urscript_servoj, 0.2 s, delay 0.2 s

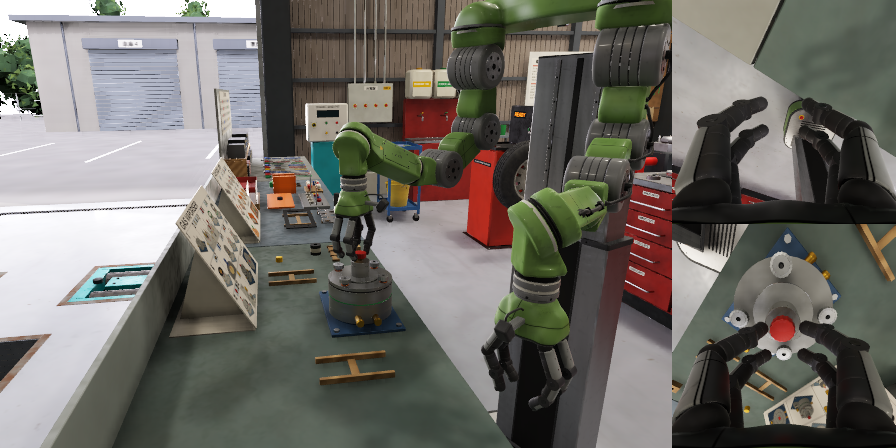R joints -8 -7 54 66 119 149 103, 500 -141 162, 0 0 -100, 91 41 -1, 34, tips 18 -25 147, 18 25 147, -18 24 146, -18 -24 146. L joints 20 -3 61 37 140 118 -140, 514 354 100, -1 0 -100, 18 -98 0, 37, tips 19 27 146, 18 -26 147, -18 -26 147, -18 27 146. Torso joints 847. Base. Camera 1040 719 519, -48 -83 -28, -87 50 -1
servoj([-0.1345, -0.1221, 0.9444, 1.1492, 2.0738, 2.6008, 1.7895]) # right
rq_move(186) # right
set_thumb([0.018, -0.025, 0.147]) # right
set_index([0.018, 0.025, 0.147]) # right
set_middle([-0.018, 0.024, 0.146]) # right
set_ring([-0.018, -0.024, 0.146]) # right
servoj([0.3476, -0.0513, 1.0717, 0.6500, 2.4464, 2.0626, -2.4357]) # left
rq_move(180) # left
set_thumb([0.019, 0.027, 0.146]) # left
set_index([0.018, -0.026, 0.147]) # left
set_middle([-0.018, -0.026, 0.147]) # left
set_ring([-0.018, 0.027, 0.146]) # left
set_torso([0.847])
set_base([0.000, 0.000, 0.0000])

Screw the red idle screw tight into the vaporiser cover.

servoj([-0.1577, -0.1458, 1.0974, 0.9501, 2.1942, 2.4497, 1.0131]) # right
rq_move(187) # right
set_thumb([0.018, -0.025, 0.146]) # right
set_middle([-0.018, 0.025, 0.146]) # right
set_ring([-0.018, -0.024, 0.147]) # right
servoj([0.3477, -0.0508, 1.0700, 0.6501, 2.4473, 2.0611, -2.4350]) # left
rq_move(179) # left
set_index([0.018, -0.027, 0.146]) # left
set_middle([-0.018, -0.027, 0.146]) # left
set_base([0.000, 0.000, -0.0001])
